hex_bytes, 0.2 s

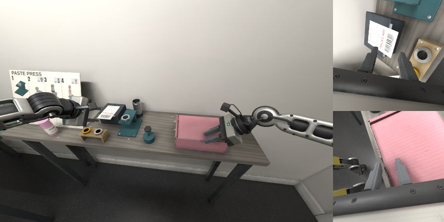R 171 382 296, -63 75 20, 28 -1 96, 29. L -333 346 401, 8 74 67, -9 67 -74, 45. Base. Head 6 39. Camera 473, 0 63 78, 100 0 0

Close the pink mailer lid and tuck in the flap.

800800800800800800BB5800800800800800800985800800800800800
